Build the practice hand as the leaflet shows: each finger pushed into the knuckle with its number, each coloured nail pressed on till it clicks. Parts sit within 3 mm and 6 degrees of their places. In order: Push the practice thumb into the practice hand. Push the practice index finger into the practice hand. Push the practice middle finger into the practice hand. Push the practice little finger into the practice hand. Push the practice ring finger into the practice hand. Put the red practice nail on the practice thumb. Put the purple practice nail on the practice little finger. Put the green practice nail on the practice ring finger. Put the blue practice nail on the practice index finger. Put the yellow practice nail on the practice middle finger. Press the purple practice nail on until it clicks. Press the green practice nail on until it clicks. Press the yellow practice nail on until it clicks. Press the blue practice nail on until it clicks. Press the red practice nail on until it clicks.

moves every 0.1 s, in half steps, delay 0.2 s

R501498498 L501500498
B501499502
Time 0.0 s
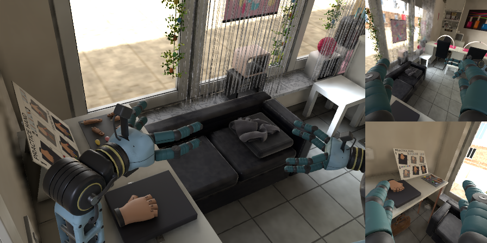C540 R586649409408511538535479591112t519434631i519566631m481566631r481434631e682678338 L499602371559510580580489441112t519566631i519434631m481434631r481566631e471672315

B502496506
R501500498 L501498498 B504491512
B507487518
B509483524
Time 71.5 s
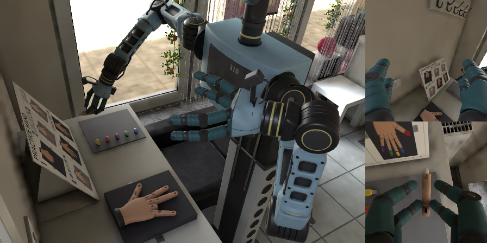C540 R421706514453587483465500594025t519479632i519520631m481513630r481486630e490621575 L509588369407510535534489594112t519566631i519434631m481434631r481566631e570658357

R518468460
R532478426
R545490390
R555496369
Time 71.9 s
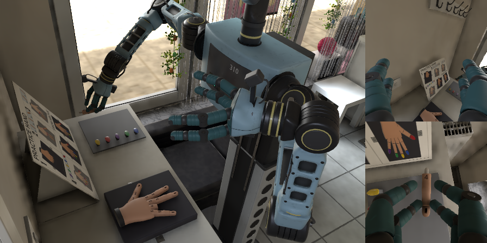C540 R423701509453587483465500594025t519479632i519520631m481513630r481486630e489621574 L509588369407510535534490594112t519566631i519434631m481434631r481566631e570658357

R562498358
R569498355498498500500e394508411
R577498358
R580498363
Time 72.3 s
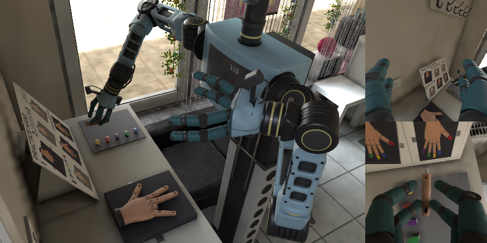C540 R432701486453587483465500594025t519479632i519520631m481513630r481486630e474623564 L509588369407510534533489594112t519566631i519434631m481434631r481566631e570658357

R587498368
R593498369e422518350
R598498374
R604500378
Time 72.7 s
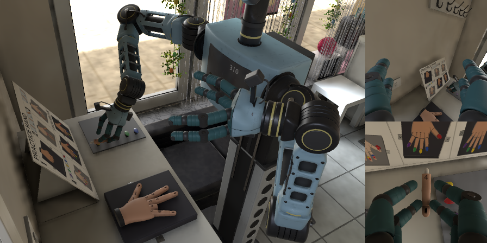C540 R446701463453587483465500594025t519479632i519520631m481513630r481486630e458625542 L509588369407510534533489594112t519566631i519434631m481434631r481566631e570658357

R611500386
R616498388
R621498395e509536337
R625498400
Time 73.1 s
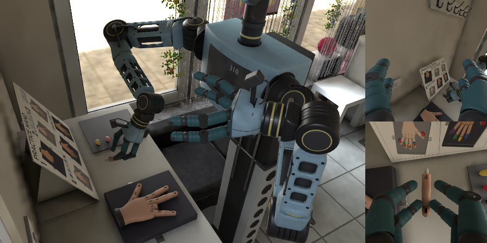C540 R464701443453587483465500594025t519479632i519520631m481513630r481486630e452630515 L509588369407510534533489594112t519566631i519434631m481434631r481566631e570658357

R628498404
R631498409
R635498412
R633500415e582512365
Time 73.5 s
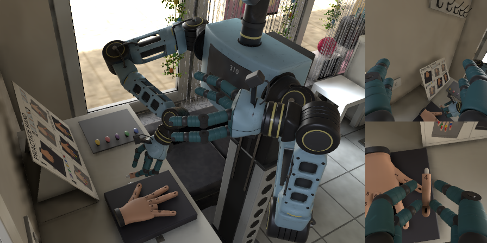C540 R484701426453587483465499594025t519479632i519520631m481513630r481486630e458637489 L509588368407510534533489594112t519566631i519434631m481434631r481566631e570658357

R619510425e583504383
R599522438
R563542461
R527554482
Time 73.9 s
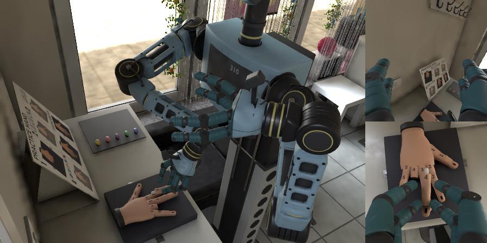C540 R505703412453587483465499594025t519479632i519520631m481513630r481486630e472639468 L510588368407510534533489594112t519566631i519434631m481434631r481566631e570658357

R503552494
R494542501
hold
R498510502
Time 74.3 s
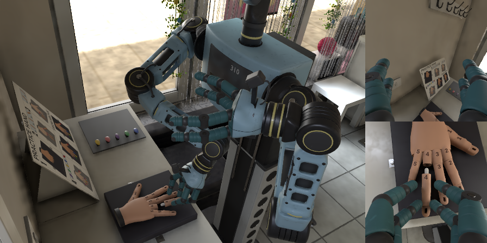C540 R508711409453587483465500594025t519479632i519520631m481513630r481486630e477643465 L509588369407510535534489594112t519566631i519434631m481434631r481566631e570658357

hold
hold
hold
hold
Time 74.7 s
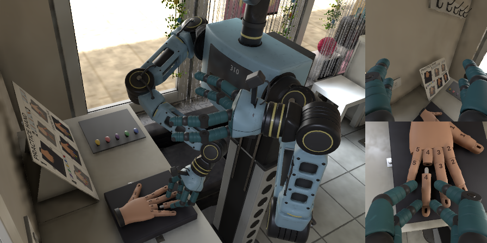C540 R508712409453587482465500594025t519479632i519520631m481513630r481486630e477643466 L509588368407509535534489594112t519566631i519434631m481434631r481566631e570658357

hold
R501500504
R501500506
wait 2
R499500504
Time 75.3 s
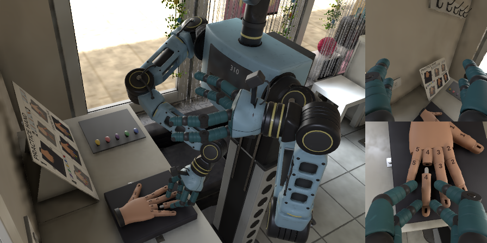C540 R508713410453587482465500594025t519479632i519520631m481513630r481486630e476643466 L509588368407509535534489594112t519566631i519434631m481434631r481566631e570658357

hold
hold
R494500501
R488500498500502500500
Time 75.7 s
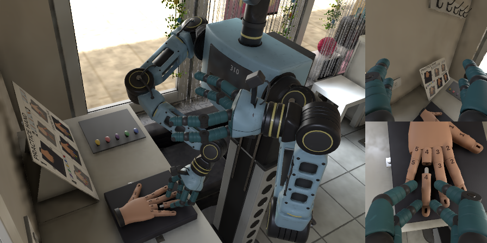C540 R508713410453587482465500594025t519479632i519520631m481513630r481486630e476643466 L509588368407509535534489594112t519566631i519434631m481434631r481566631e570658357

R482500497
R480498497
R478498497
R479500495
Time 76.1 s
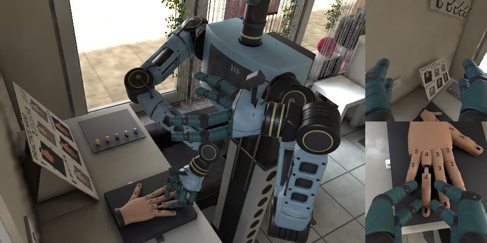C540 R506713409453587483465500594025t519479632i519520631m481513630r481486630e475643466 L509588368407509535534489594112t519566631i519434631m481434631r481566631e570658357

R484500496
hold
hold
hold
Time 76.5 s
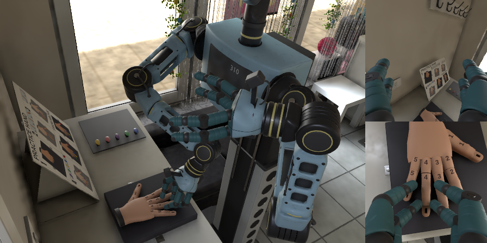C540 R503713408454587483465500594025t519479632i519520631m481513630r481486630e474642467 L509588368407509535534489594112t519566631i519434631m481434631r481566631e570658357

hold
Rm500504500r500496500
Rm500505500r500495500
Rr500496499
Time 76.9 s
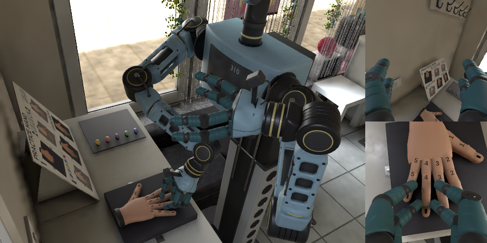C540 R503713408454587483465500594025t519479632i519520631m481514630r481486630e474642467 L509588369407509535534489594112t519566631i519434631m481434631r481566631e570658357

Rr500497500
Rm500500501r500500501
Rm500499500r500501501
hold
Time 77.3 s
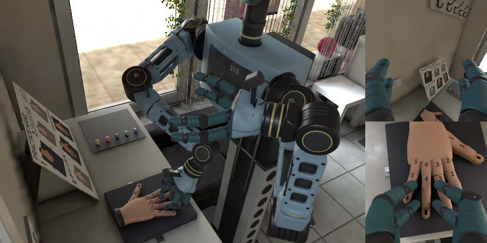C540 R502713408453587483465500594025t519479632i519520631m481518630r481481630e474642467 L509588368407509535534489594112t519566631i519434631m481434631r481566631e570658357

Rm500499500
Rr500501500
Rm500500501
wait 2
R505484505i500501500m500504500r500496500
R509468505
R513444508
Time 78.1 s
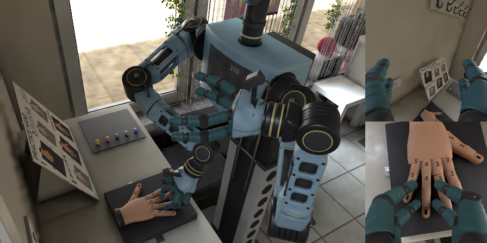C540 R503712408453587483465500594026t519479632i519521631m481518631r481483631e474642467 L509588368407509535534489594112t519566631i519434631m481434631r481566631e570658357

R512432516500502500500m500502500r500498500
R486444540500516498500
R453468566502532498500
R425488592502546498500e444478558
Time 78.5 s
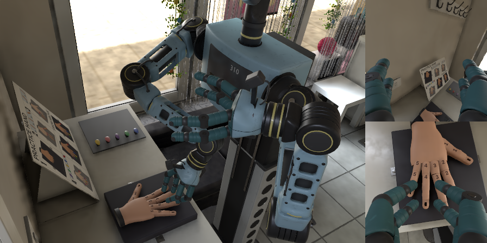C540 R504703410453587483467501594026t519479632i519521631m481521631r481479631e472638468 L510588368407509535534489594112t519566631i519434631m481434631r481566631e570658357

R409496607502554498500e440478574
R403500615501558496500
R403500617503560496500
R403500615503560496500
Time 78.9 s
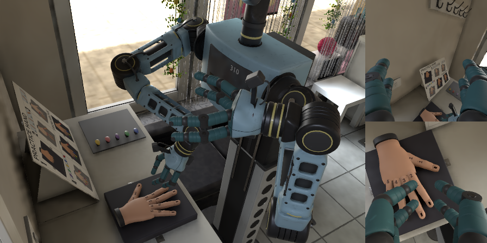C540 R490701426452588497495501600026t519479632i519521631m481521631r481479631e462636480 L509588368407509535534489594112t519566631i519434631m481434631r481566631e570658358

R403500617502560498500
R403502617500560498500
R403502619500560498500
R403500619500560498500
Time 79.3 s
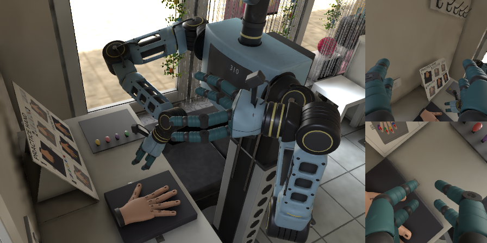C540 R474701445456589512528501596026t519479632i519521631m481521631r481479631e455634499 L509588368407509535534489594112t519566631i519434631m481434631r481566631e570658358

R403500619500560498500
R405500619500560498500
R407500619498560498500
R407500617498558498500
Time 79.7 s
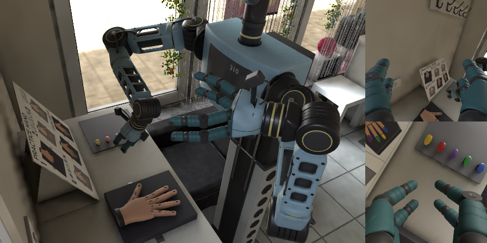C540 R457701465464590526559500581026t519479632i519521631m481521631r481479631e453632521 L509588369407509535534489594112t519566631i519434631m481434631r481566631e570658358

R410502612498556498500
R423512595498548500500
R442524574500538500500
R467536545500524500500
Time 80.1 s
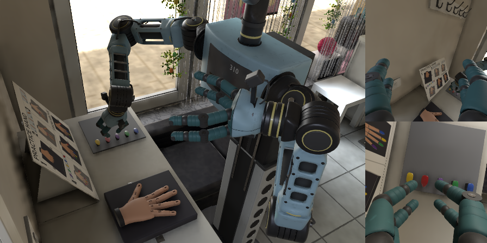C540 R442702484476591534582500558026t519479632i519521631m481521631r481479631e457629538 L509588369407509535534489594112t519566631i519434631m481434631r481566631e570658358

R484538522e500506498
R497528508
hold
hold
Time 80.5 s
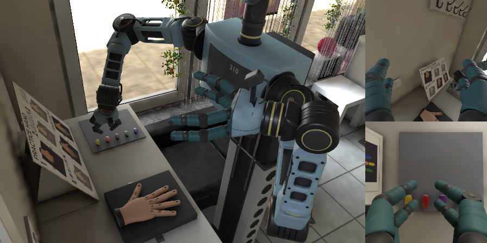C540 R438708489480591537587500549026t519479632i519521631m481521631r481479631e458630540 L509588369407510535534489594112t519566631i519434631m481434631r481566631e570658357

hold
R502500502
hold
R502504500
R502514500
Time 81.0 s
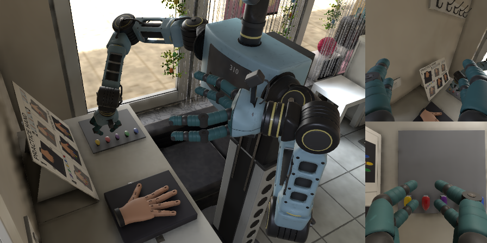C540 R438709489480591536587500549026t519479632i519521631m481521631r481479631e458630540 L509588369407510535534489594112t519566631i519434631m481434631r481566631e570658357

R502524500500502500500
R500534500
R500536500
R502532500
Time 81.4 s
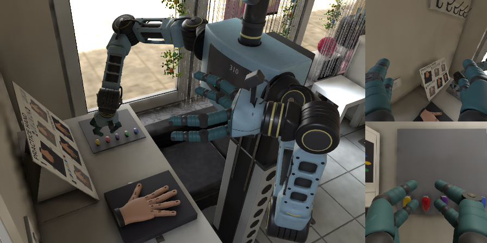C540 R438711489480591537588500548026t519479632i519521631m481521631r481479631e458631539 L509588369407510535534489594112t519566631i519434631m481434631r481566631e570658357

R502522500
R502510500
hold
hold
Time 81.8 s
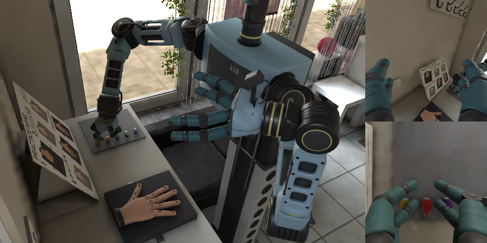C540 R438716489480591537588499548026t519479632i519521631m481521631r481479631e457633537 L509588369407510535534489594112t519566631i519434631m481434631r481566631e570658357

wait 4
R504498501
hold
hold
hold
Rm500495501r500504501
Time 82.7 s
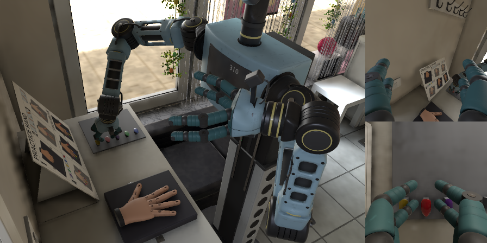C540 R438716489480591537588500548026t519479632i519521631m481521631r481479631e457633537 L509588369407510535534489594112t519566631i519434631m481434631r481566631e570658357

Rr500505501
Rm500494500r500505500
Rm500493499r500507499
Rm500493499r500507499
Rm500492498r500507499
